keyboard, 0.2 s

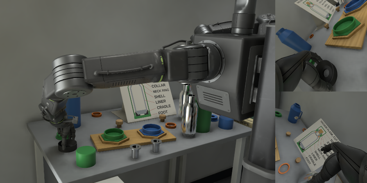R 211 239 1300, 0 100 0, -76 1 64, 81, tips 12 -11 103, 20 89 104, 5 90 106, -8 34 56, -18 33 50. L -255 475 988, 0 100 0, -11 0 -99, 66, tips 12 0 104, 20 -78 105, 5 -79 105, -8 -34 56, -18 -33 50. Base. Camera 501, 1 26 97, 100 -3 0

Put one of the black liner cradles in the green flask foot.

L> r2 x16 thumb 0 -11 -1 index 0 4 0 middle 0 5 0 ring 0 0 -2 little 0 0 -1
